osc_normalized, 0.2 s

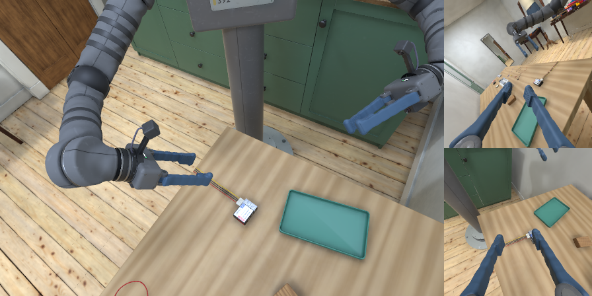R 556 -143 186, -26 65 -71, 81 55 20, 66. L 504 223 232, 46 -87 -17, -62 -18 -76, 28. Camera 840 -19 718, -53 -10 -84, 2 99 -13

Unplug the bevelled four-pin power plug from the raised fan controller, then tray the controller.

[0.169, 0.114, -0.115, -0.186, -0.045, 0.102, -0.06, 0.051, -0.106, -0.018, 0.141, -0.123, -0.135, 0.54]
